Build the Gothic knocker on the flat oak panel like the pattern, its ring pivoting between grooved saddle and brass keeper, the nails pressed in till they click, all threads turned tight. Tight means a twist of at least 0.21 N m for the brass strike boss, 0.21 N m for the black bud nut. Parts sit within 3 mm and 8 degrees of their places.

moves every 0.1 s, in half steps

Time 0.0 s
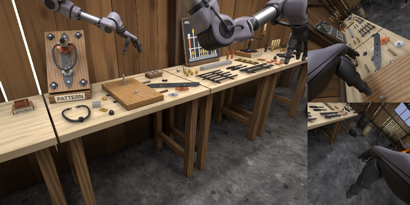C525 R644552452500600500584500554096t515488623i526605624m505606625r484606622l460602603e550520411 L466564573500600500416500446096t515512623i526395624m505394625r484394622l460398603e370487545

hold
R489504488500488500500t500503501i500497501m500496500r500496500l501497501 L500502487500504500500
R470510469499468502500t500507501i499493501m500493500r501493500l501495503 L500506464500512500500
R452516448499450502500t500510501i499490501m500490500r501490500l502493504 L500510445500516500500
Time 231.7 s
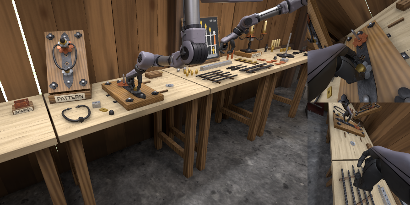C525 R621573587500600500401500512007t515531609i522561610m505544574r489540566l473537560e710488553 L472609531498600501568502426022t515471624i522433626m505435625r489460563l473463557e539542452

L501500498501610498500t502481494i499512496m500509496l500500498
L501500498501610498500t502479493i499513496m500510496r500500497l500500498
L503500499501612498500r500499497l500500498
L503500499500610496500l500499498
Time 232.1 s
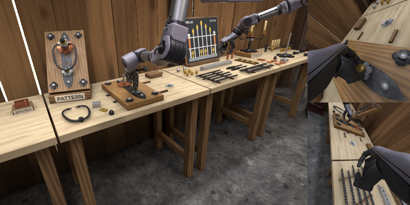C525 R621573587500600500401500512007t515531609i522561610m505544574r489540566l473537560e710488553 L471609531499600502494502400022t514471624i522433626m505435625r489459559l473463555e516538445

L503500499500612496500r500499497l500499498
L503500499500612496500
L503500499499610497500
L504500497499610497500t504480493r500499499l500499498
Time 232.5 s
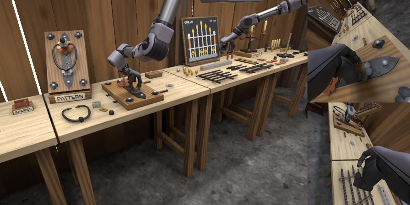C525 R621573587500600500401500512007t515531609i522561610m505544574r489540566l473537560e710488553 L471609531502600502423502436022t514471624i522433625m505435625r488458557l473462553e502538461

L504500497499610497500t504481495i499511497m500509497
L502498496498596499500t505479493i499512496m500510496r500499499
L502498496498576499500l500499499
L503498495498542499500m500509496l500499500
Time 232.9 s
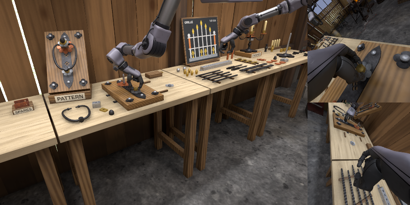C525 R621573588500600500401500512007t515531609i522561610m505544574r489540566l473537560e710488553 L472609531503600501400503494022t515472624i522434625m505436625r488457556l472461551e501539483

hold
L501500494497502501500
hold
hold
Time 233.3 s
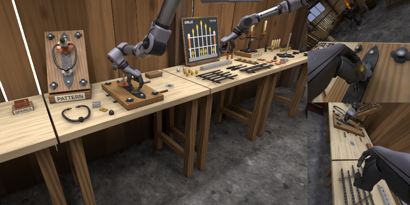C525 R621573588500600500401500512007t515531609i522561610m505544574r489540566l473537560e710488553 L472609531504600500400504507022t515472624i522434625m505437625r488457555l472460551e502539485

L501498494t502482495i499509498m500506498
L501496494497496501500t501493498i500503499m500502499
L501494494497472501500t500501500i500499500m500499500
L501492494497444501500
L498494495499416502500t501500500i500499500m500499500
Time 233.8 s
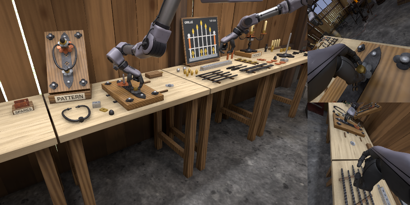C525 R621573588500600500401500512007t515531609i522561610m505544574r489540566l473537560e710488553 L472609531503600499400503494025t514475625i522434625m505435625r488457555l472460551e501539479

L499498497501398503500i500499500
L501500498502390501500t501502500i500497500m500498500
L500500500502386501500t500504500i500495500m500495499r500501503l500501502
L500500500502384501500m500494499r500502506l501502505
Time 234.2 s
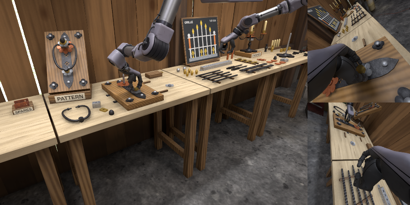C525 R621573587500600500401500512007t515531609i522561610m505544574r489540566l473537560e710488553 L472608531502600500430502429028t515475624i522432625m505432626r488457556l472460551e503537455

L502498501502388501500t500502500i500498500r500503507l501503506
L502498501502386501500m500499500r500502506l500501505
L502498501503390504500r500501505l500500504
L501496503503386504500r500500503
